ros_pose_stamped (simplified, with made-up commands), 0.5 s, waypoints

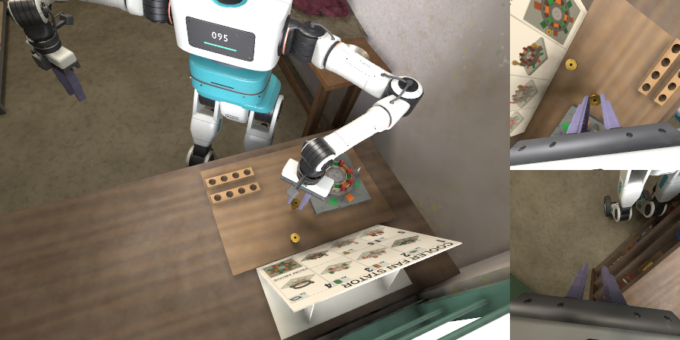R 359 -390 191, 0 0 -100, 28 96 0, 32. L 436 344 77, 0 0 -100, -21 -98 0, 25. Base. Camera 864 279 900, -51 -9 -85, -29 95 8
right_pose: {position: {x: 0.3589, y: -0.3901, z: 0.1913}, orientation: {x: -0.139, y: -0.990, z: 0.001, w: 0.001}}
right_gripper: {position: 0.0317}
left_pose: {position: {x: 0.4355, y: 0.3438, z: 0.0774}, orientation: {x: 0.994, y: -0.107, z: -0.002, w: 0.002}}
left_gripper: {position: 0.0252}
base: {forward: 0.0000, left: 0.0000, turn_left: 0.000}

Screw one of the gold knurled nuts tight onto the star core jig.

right_pose: {position: {x: 0.3586, y: -0.3906, z: 0.1912}, orientation: {x: -0.139, y: -0.990, z: 0.002, w: 0.002}}
left_pose: {position: {x: 0.3957, y: 0.3582, z: 0.1131}, orientation: {x: 0.927, y: 0.376, z: -0.003, w: 0.000}}
left_gripper: {position: 0.0003}
